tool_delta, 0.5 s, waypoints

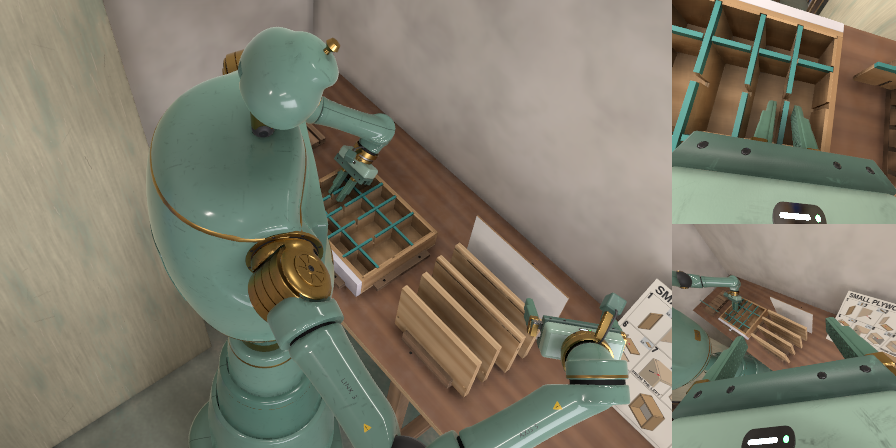R 407 996 590, 13 55 82, 99 1 -16, 110. L 64 1520 1256, -49 79 -38, -62 0 79, 22. Base. Camera 1566, 3 80 60, 100 -4 0

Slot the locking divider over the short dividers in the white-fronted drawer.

R500500500500500500500 L535511465496500505500 B500500500
